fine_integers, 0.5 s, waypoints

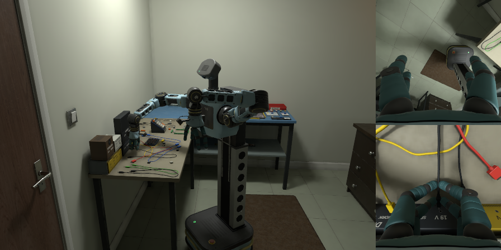R 489 -368 848, 4 -3 -100, 57 82 -1, 0, tips 19 -8 130, 19 8 129, -19 10 130, -19 -10 130. L 409 369 1137, 0 0 -100, -1 -100 0, 112, tips 19 66 131, 19 -66 131, -19 -66 131, -19 66 131. Base. Camera 977 1369 1600, -44 -84 -31, -88 47 -1
48914,-36807,84797,9244,29519,-334,0,1891,-803,12961,1857,791,12946,-1857,1022,12998,-1857,-975,13006,40933,36892,113661,-31393,143,-34,11170,1858,6608,13105,1857,-6614,13101,-1857,-6614,13101,-1857,6610,13103,0,0,0

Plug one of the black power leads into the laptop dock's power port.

50042,-37054,83509,9243,29222,-420,0,1896,2158,10800,1857,-3336,9276,-1857,-3205,9317,-1857,3271,9226,40927,36873,113658,-31400,140,-24,11170,1858,6608,13105,1857,-6614,13101,-1857,-6614,13101,-1857,6610,13103,-2,2,0
